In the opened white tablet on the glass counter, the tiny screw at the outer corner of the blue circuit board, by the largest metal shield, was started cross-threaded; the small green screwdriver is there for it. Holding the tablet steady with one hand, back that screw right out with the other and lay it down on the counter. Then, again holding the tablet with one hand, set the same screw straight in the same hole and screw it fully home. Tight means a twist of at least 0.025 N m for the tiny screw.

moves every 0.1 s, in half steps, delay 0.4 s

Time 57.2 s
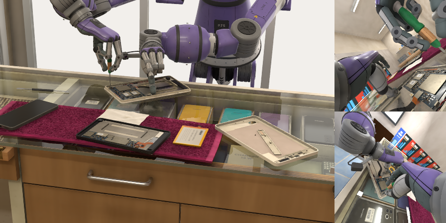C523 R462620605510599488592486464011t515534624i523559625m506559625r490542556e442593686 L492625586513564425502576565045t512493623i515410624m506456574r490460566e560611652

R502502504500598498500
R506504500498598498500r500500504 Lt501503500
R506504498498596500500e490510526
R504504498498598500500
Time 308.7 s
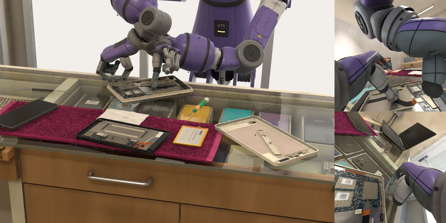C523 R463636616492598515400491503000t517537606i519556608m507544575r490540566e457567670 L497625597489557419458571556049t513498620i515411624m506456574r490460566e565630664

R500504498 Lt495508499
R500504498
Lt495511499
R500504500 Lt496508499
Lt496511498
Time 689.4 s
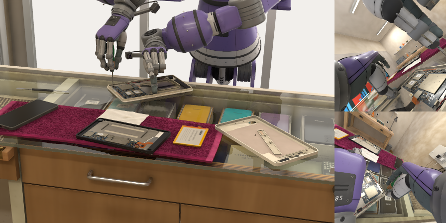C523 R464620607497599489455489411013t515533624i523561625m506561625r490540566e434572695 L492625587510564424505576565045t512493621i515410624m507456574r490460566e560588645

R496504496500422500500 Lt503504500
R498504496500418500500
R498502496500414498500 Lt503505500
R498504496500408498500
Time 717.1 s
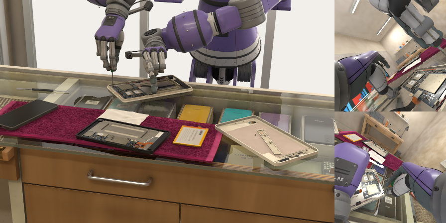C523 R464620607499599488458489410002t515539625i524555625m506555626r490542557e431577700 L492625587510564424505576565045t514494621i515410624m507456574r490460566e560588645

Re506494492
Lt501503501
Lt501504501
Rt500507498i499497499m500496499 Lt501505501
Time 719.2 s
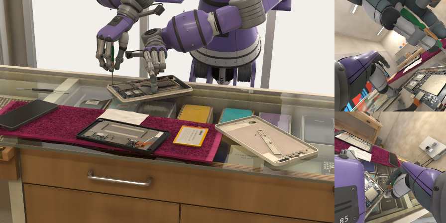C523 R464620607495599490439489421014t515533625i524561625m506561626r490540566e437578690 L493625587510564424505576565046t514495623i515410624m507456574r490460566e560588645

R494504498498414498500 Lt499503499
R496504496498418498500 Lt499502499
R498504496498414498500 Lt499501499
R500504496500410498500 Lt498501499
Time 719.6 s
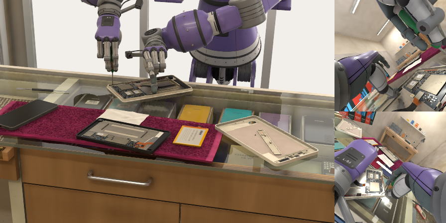C523 R464620607503599490504490401014t515533625i524561625m506561626r490540566e430578704 L493625587510564424505576565047t514495622i515410624m507456574r490460566e560588645

R500504496500404500500e539508423
R500504496500404500500
R500502498500434500500
R502502500500472498500
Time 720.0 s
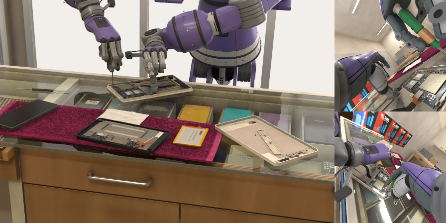C523 R464620607509599493559489420014t515533625i524561625m506561626r490540566e431581702 L492625587510564424505576565046t513494621i515410624m507456574r490460566e560588645

hold
Rt500504499i500498500m501497499
Rt500507499i500495500m501494499
Lt501501500
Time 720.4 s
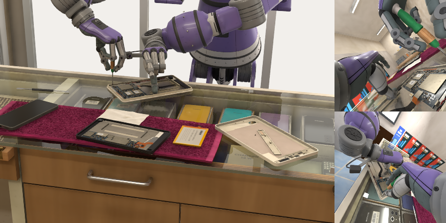C523 R464620607512599498592488462014t515533625i524561625m506561626r490540566e440582686 L493625587510564424505576565046t512494621i515410624m507456574r490460566e560588645

Rt500499500i500495500m500495500
Rt500499500i500495500m499500500
Ri500495500 Lt501501500
Rt500503499i499499499m500498499
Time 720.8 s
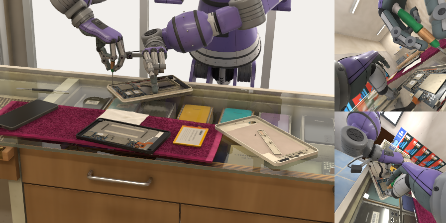C523 R464620607512599499592488463007t515536624i524558625m507557625r490540566e440582685 L493625587510564424505576565046t511494621i515410624m507456574r490460566e560588645

Rt501508498i499498499m500496499r500500499 Lt501501500
R500504498500504500500t501511497i499498498m500494498r500500497
R498504498500536502500i499497499 Lt502501500
R498504500500574502500t501509498r500500497
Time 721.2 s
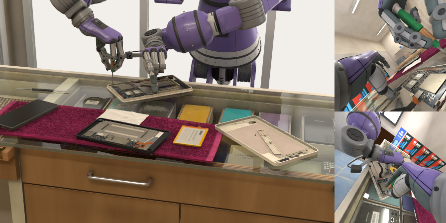C523 R464620607512599499592488463005t515534625i524553626m506557625r490540566e440582685 L493625587510564424505576565046t512494621i515410624m507456574r490460566e560588645

R498504504500592500500i499497499m500497499r500500497
R500504504498594498500t500507498e461480579
R502504502498588498500i499496498r500500497 Lt501500500
R502504502498584498500
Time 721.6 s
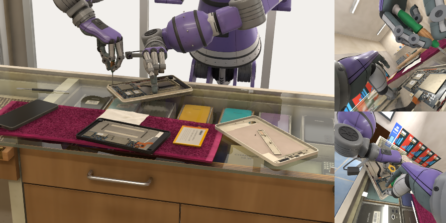C523 R464620607510599497585490448002t515537624i524553625m506554625r490540563e438582688 L493625587510564424505576565046t512494621i515410624m507456574r490460566e560588645

R502504502500582500500r500501497
R502504502500584500500
R502504500500590500500
R502504500498596500500m499495498r500501498
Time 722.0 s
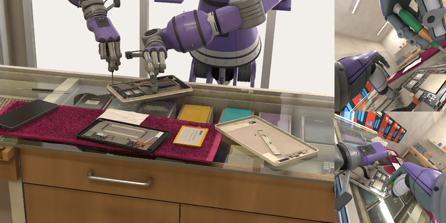C523 R464620607507599491536489407002t515537624i523553625m507555625r490540560e430579703 L493625587510564424505576565046t513494621i515410624m507456574r490460566e560588645

R502504498500600500500
R502504498500602500500 Lt499500500
R502504498500600502500t501506498i499497499r500501500e557498409
R502502500500568502500t500502499i500499499m500499499
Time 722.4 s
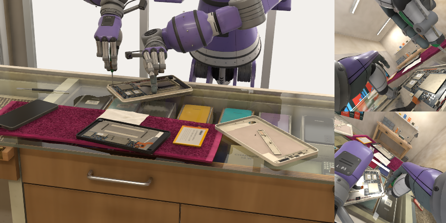C523 R464620607501599489474489404002t515538624i524554625m507555626r490541557e430577703 L493625587510564424505576565045t514494621i515410624m507456574r490460566e560588645

Rt500499500i500501500m500501500r500500501
Ri500501500m500502500
Rt500498500i500502500m500502500r500499500 Lt502501502
Rt500498500i500503500m500503500
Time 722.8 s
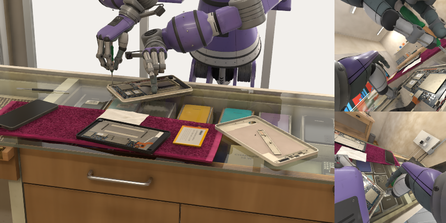C523 R464620607493599490419489442002t514537624i523554625m506555625r490542556e439577688 L492625587510564424505576565045t513493621i515410624m507456574r490460566e560588645

Rt500497500i500504500m500504500 Lt502501502
Ri500504500m500503500 Lt500503501
Lt500504501
Rm500501500r500499503
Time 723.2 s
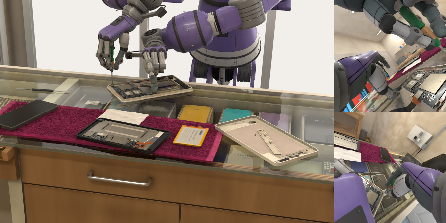C523 R464620607493599491416489447006t514536624i524556625m506557625r490542557e441577684 L493625587510564424505576565045t514493622i515410624m507456574r490460566e560588645

R500504498502496500500t501500500r500499505 Lt500505500
R500504500502464500500r500499505 Lt500506500
R498504500500426500500i500501501r500499506
R496504502500404500500r500500505e447502587 Lt500507500
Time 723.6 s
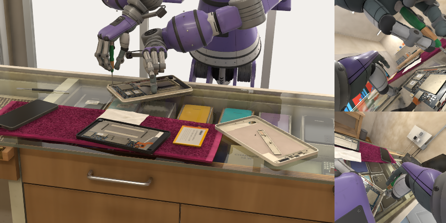C523 R464620607492599491416489447012t514533624i524560625m506560625r490542556e441577684 L492625587510564424505576565044t514493623i515410624m507456574r490460566e560588645

R496504502500398500500r500500504
R498504500500400500500 Lt500508499
R496504500500402498500
R496504500500410498500
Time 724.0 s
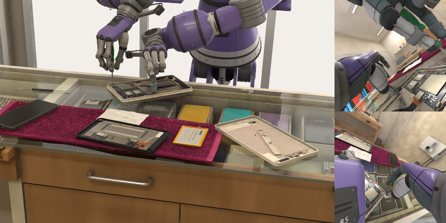C523 R464620607495599489439489422013t515533624i524561625m506561625r490540563e437578690 L492625587510564424505576565045t514493624i515410624m507456574r490460566e560588645

R494504498498416498500 Lt499508499
R496504496498416498500 Lt500508499
R498504494500414498500 Lt500508499
R498504496500412500500 Lt500508499
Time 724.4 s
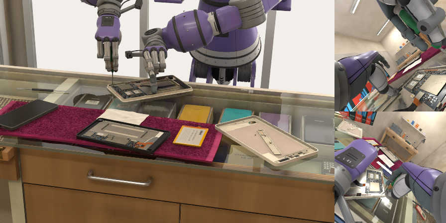C523 R464620607503599490504490401013t515533624i524561626m506561625r490540566e430578704 L493625587510564424505576565046t514494623i515410624m507456574r490460566e560588645

R500504496500406500500 Lt500508499
R500504496500406498500
R502504498500434498500 Lt500506499
R502502500500472500500 Lt500505499
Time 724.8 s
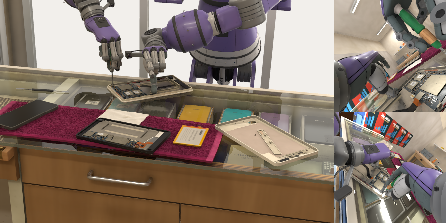C523 R464620607509599493560489421013t515533624i524561626m506561625r490540566e431581701 L493625587510564424505576565046t514495623i515410624m507456574r490460566e560588645

Lt500504499
Rt500502500i500497500m501498500 Lt500503499
Rt500505500i500494500m501495500 Lt499502499
Ri500494500 Lt499501499
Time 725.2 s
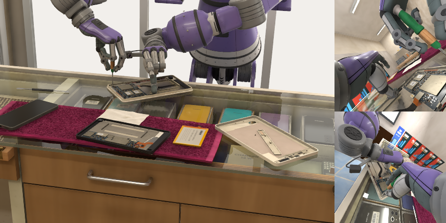C523 R464620607512599498592488462013t515533624i524561626m506561625r490540566e440583686 L492625587510564424505576565047t514495622i515410624m507456574r490460566e560588645

Rt500501500i500493500m500494500 Lt498499500
Rt500499500i500494500m500494500 Lt498499500
Rm500497500
Rt501506498i499498498m499498498
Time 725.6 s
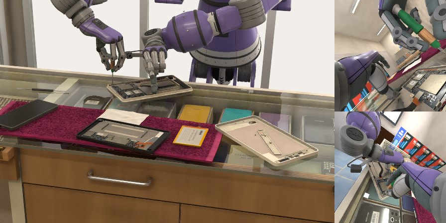C523 R464620607512599499592489463008t515535625i524557626m507558626r490540566e440583685 L493625587510564424505576565047t513495621i515410624m507456574r490460566e560588645

Rt501512497i498497498m499498498r500500497 Lt502502501
R498504500500504500500m499497498 Lt503502502
R498504500500536500500r500500497 Lt503501502
R498504500500574500500i499496498r500500497 Lt502503502
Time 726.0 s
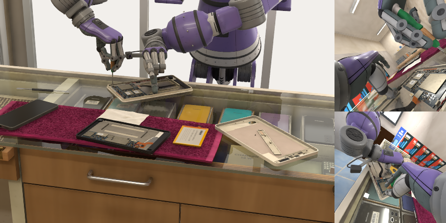C523 R464620607512599499592489463005t515534625i525553627m507554626r490540566e440583685 L493625587510564424505576565045t512493621i515410624m507456574r490460566e560588645

R498504502500592500500t501509497m500497498 Lt502504501
R500504502498592498500r500500497e461482577
R502504502498588498500 Lt502505500
R502504502498584498500m500496498r500501497 Lt502506500
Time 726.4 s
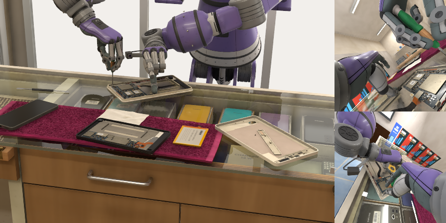C523 R464620607511599497585490448002t515537624i523553626m506554625r490540563e438583688 L493625587510564424505576565044t513493623i515410624m507456574r490460566e560588645

R502504502500582500500e494498516 Lt502507499
R502504500500588500500
R504504498500596500500t501507498m500495498r500501498
R504504498498600500500 Lt501507499
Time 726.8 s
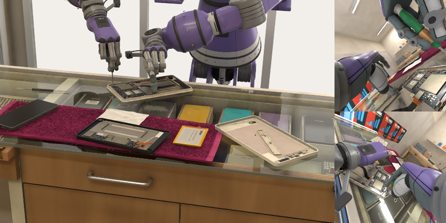C523 R464621607507599491536490407002t514538624i524553625m506555625r490540560e430580703 L493625587510564424505576565044t513493624i515410624m507456574r490460566e560588645

R502504498498604500500 Lt502507499
R502504498500604500500e547500415 Lt502508499
R502504498500596502500 Lt503508499
R502502498500564502500e541492439
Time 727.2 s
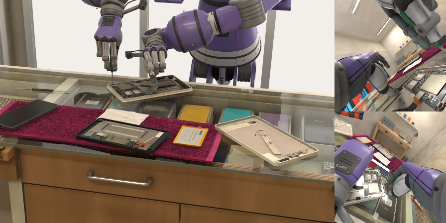C523 R464621607501599489474490404002t514538624i524553625m506555625r490542557e430580702 L493625587510564424505576565045t514494623i515410624m507456574r490460566e560588645

R500502500502526502500t505508498i500499500m499493497r500501499 Lt503505500
Lt503504500
R498504502m499492496 Lt502503500
Lt501503499
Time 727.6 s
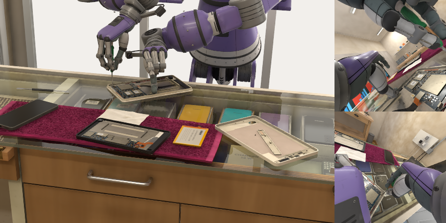C523 R464620607493599490419489443002t512537624i523552625m507557626r490542556e439581687 L493625587510564424505576565047t514495622i515410624m507456574r490460566e560588645

hold
Rt502505498m500494497 Lt500502499
Rt500502500m500498500 Lt499501500
R500504498t500499500i500501500m500501500 Lt499500500
Rt500499500i500502500m500502500 Lt499499500
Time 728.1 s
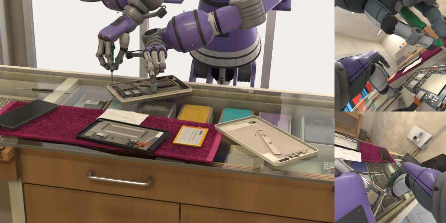C523 R464620607492599491416489447001t514538624i524552625m506557626r490543555e441580684 L493625587510564424505576565046t516494622i515410624m507456574r490460566e561588644

Rt500498500i500503500m500502500 Lt498499500
Rt500497500i500503500m500502500
Rt500496500i500504500m500504500 Lt500502501
Rt500498500m500503500 Lt501503502
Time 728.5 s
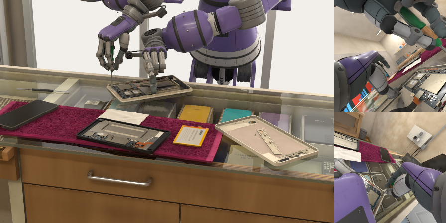C523 R464620607492599491416489447003t514537624i524552625m506558626r490543555e441580684 L492625587510564424505576565045t515493622i515410624m507456574r490460566e560588645

Rt501499500i500505500m500501499r500499503
Rr500499505 Lt501504501
R500504500500490500500r500499506
R498504500500452500500r500499505 Lt500505500
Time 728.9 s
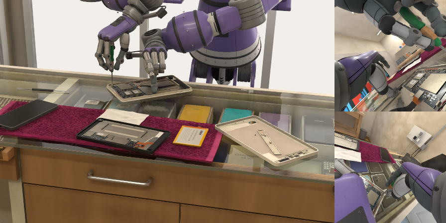C523 R464620607492599491416489447010t514533624i524556625m506561626r490543555e442580684 L492625587510564424505576565044t513493622i515410624m507456574r490460566e560588645

R496504500500416500500r500499505 Lt500506500
R496504502500396500500r500499504
R498504502500394498500m500499500r500499503e457498585 Lt500507499
R498504502502402498500
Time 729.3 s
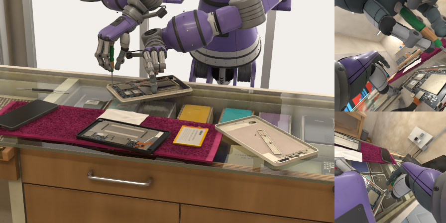C523 R464620607492599491419488442013t515533624i524560625m506561625r490542561e441580684 L492625587510564424505576565044t514493624i515410624m507456574r490460566e560588645

R496504500500410498500i500501500
R496504498498434498500 Lt500507499
R496502498498470498500 Lt501507499
Lt502508499
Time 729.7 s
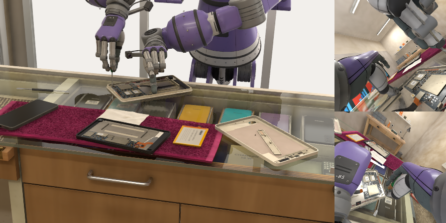C523 R464620607500599489477489403013t515533624i524560625m506561625r490541565e432580700 L493625587510564424505576565045t514494623i515410624m507456574r490460566e560588645

Rt500501500m500499500 Lt503508500
Rt500505500i500496500m500495500 Lt503507500
hold
Rt500505500m500495500 Lt502506499
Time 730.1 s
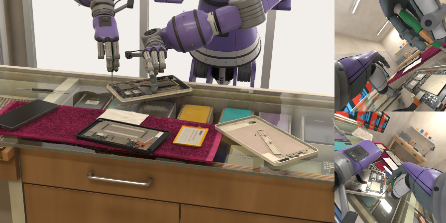C523 R464620607505599490514489402013t515533624i524561625m506561625r490540566e429580705 L492625587510564424505576565046t513494623i515410624m507456574r490460566e560588645

Rt500500499i500496501m500495500
Ri500496501m501500500 Lt502505499
Ri500495500 Lt502504499
Rt500504500i499498499m500497499 Lt501502499
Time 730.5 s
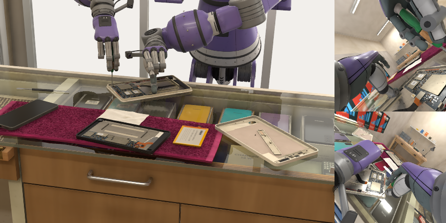C523 R464620607505599490514489402007t515536625i524558625m506557626r490540566e429580705 L493625587510564424505576565047t514495623i515410624m507456574r490460566e560588645

Rt501509498i499497498m499494498r500500499
Rt501514496i499496497m499491496r500500497 Lt501501500
Rt502515495i499494498 Lt500500499
R500504500m500492496r500500497 Lt499499500
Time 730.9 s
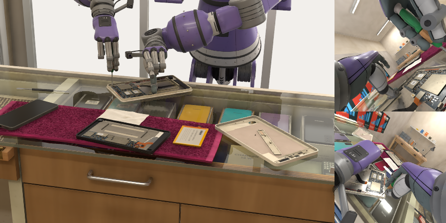C523 R464620607505599490514489402006t515535624i524553626m507557626r490540566e429580705 L493625587510564424505576565047t515495622i515410624m507456574r490460566e560588645

Rt501514495r500500497
R500506498 Lt499500500
Rm499492496r500500497 Lt501501501
Lt501502502
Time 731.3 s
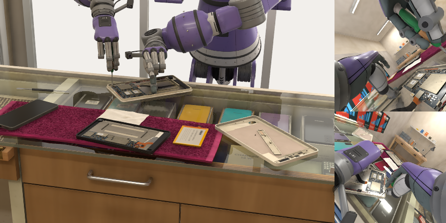C523 R464620607505599490514489402002t515537624i524552625m506555626r490540563e429580705 L492625587510564424505576565046t515494621i515410624m507456574r490460566e560588645

Ri499496498r500501497
Lt500503502
Lt500504501
Rr500501499
R500506500500516500500 Lt500505500
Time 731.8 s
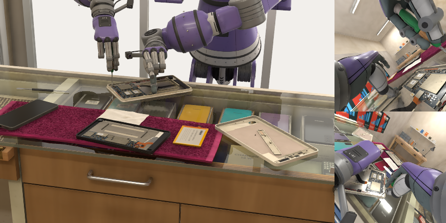C523 R464621607505599490514489402001t515537624i524552625m506555626r490540559e429580705 L492625587510564424505576565045t514493623i515410624m507456574r490460566e560588645

R502506500500538500500 Lt500506499
R502506500500554500500r500501499
R502506498500558500500e510496476 Lt500507499
R502504498500556500500
R502504498500554500500
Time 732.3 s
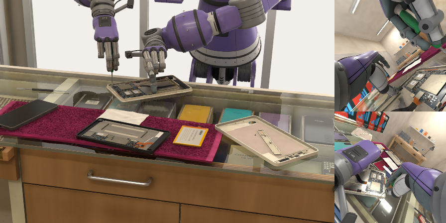C523 R464621607505599489510489401001t515537624i524552625m506555625r490542557e429580705 L492625588510564424505576565044t514493624i515410624m507456574r490460566e560588645

R500504498500540500500 Lt500507499
hold
R500504500500506500500 Lt500508499
R500504500t505514495i499498499 Lt501508499
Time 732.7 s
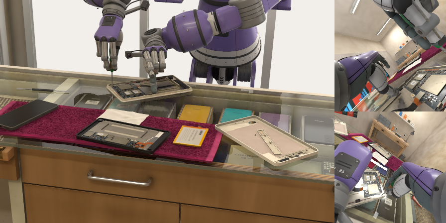C523 R464621607500599488472489405000t513538624i524551624m506554625r490543556e431580701 L492625587510564424505576565046t514494623i515410624m507456574r490460566e560588645

Lt502507499
Lt502506499
Lt501504499
R500504498500514500500
